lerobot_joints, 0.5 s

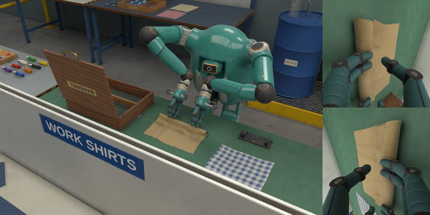R joints 125 38 -121 131 -141 74 139, 459 -75 41, 69 -1 -72, -72 1 -69, 17, tips 0 -19 145, 12 15 146, -12 15 146. L joints 89 46 -83 131 -149 94 105, 463 66 40, 68 -2 -74, 74 -2 68, 17, tips 0 19 145, 12 -15 145, -12 -15 145. Torso joints 442. Base. Camera 1605 608 983, -70 -45 -56, -54 84 -2
{"right_j1.pos": 124.8, "right_j2.pos": 38.0, "right_j3.pos": -121.1, "right_j4.pos": 131.3, "right_j5.pos": -140.9, "right_j6.pos": 74.1, "right_j7.pos": 138.6, "right_grip.pos": 14, "right_thumb_x.pos": 0.0, "right_thumb_y.pos": -19.2, "right_thumb_z.pos": 145.4, "right_index_x.pos": 11.5, "right_index_y.pos": 15.3, "right_index_z.pos": 145.6, "right_middle_x.pos": -11.5, "right_middle_y.pos": 15.4, "right_middle_z.pos": 145.7, "left_j1.pos": 88.8, "left_j2.pos": 46.0, "left_j3.pos": -83.3, "left_j4.pos": 130.6, "left_j5.pos": -149.1, "left_j6.pos": 93.6, "left_j7.pos": 105.0, "left_grip.pos": 13, "left_thumb_x.pos": 0.0, "left_thumb_y.pos": 18.9, "left_thumb_z.pos": 145.4, "left_index_x.pos": 11.5, "left_index_y.pos": -14.7, "left_index_z.pos": 145.4, "left_middle_x.pos": -11.5, "left_middle_y.pos": -14.8, "left_middle_z.pos": 145.4, "t1.pos": 442.2, "forward.pos": 0.0, "left.pos": 0.0, "turn_left.pos": 0.0}

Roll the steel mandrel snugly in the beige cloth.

{"right_j1.pos": 123.3, "right_j2.pos": 37.1, "right_j3.pos": -123.6, "right_j4.pos": 124.8, "right_j5.pos": -146.7, "right_j6.pos": 73.6, "right_j7.pos": 138.1, "right_grip.pos": 19, "right_thumb_x.pos": 0.0, "right_thumb_y.pos": -19.8, "right_thumb_z.pos": 146.1, "right_index_x.pos": 11.5, "right_index_y.pos": 22.7, "right_index_z.pos": 147.8, "right_middle_x.pos": -11.5, "right_middle_y.pos": 22.4, "right_middle_z.pos": 148.0, "left_j1.pos": 89.1, "left_j2.pos": 45.9, "left_j3.pos": -85.5, "left_j4.pos": 124.0, "left_j5.pos": -156.0, "left_j6.pos": 88.6, "left_j7.pos": 103.4, "left_grip.pos": 20, "left_thumb_x.pos": 0.0, "left_thumb_y.pos": 19.4, "left_thumb_z.pos": 146.0, "left_index_x.pos": 11.5, "left_index_y.pos": -24.2, "left_index_z.pos": 148.2, "left_middle_x.pos": -11.5, "left_middle_y.pos": -24.2, "left_middle_z.pos": 148.1, "t1.pos": 442.6, "forward.pos": 0.1, "left.pos": -0.2, "turn_left.pos": 0.0}
